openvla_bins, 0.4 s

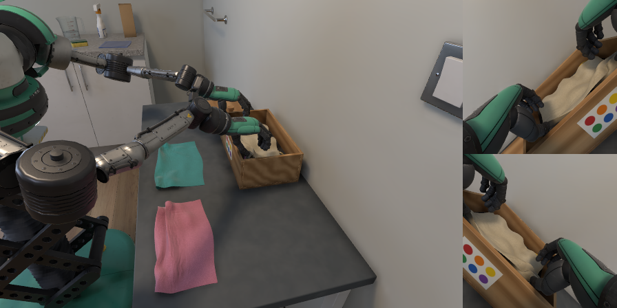R 65 -18 787, 35 72 60, 84 -52 13, 32, tips 15 23 125, 21 70 125, 4 70 125, -13 70 121, -27 72 109. L 24 -124 938, 36 71 60, -93 31 18, 32, tips 15 -24 124, 21 -70 125, 4 -70 125, -12 -71 122, -27 -73 109. Base. Camera 1312, 2 -82 -56

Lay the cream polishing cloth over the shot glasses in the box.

125 123 124 128 125 128 92 128 127 128 128 128 128 128 128 128 128 128 128 128 128 128 125 123 123 128 127 130 84 128 128 128 128 128 128 128 128 128 128 128 128 128 128 128 128 128 128
